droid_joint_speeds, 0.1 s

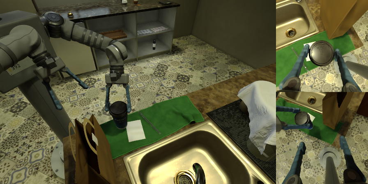R joints 99 22 -86 130 -145 120 69, 421 -18 259, 44 2 -90, -4 -100 -4, 124. L joints 57 35 -49 104 -141 99 -44, 580 79 173, 26 -46 -85, -92 -38 -7, 91. Camera 889 -241 684, -38 62 -69, 86 51 -2

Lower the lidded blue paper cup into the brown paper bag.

[0.01, -0.05, 0.10, -0.05, 0.10, 0.34, 0.45, 0.03, -0.05, -0.12, -0.12, 0.10, -0.09, -0.04, 0.12, 0.33]
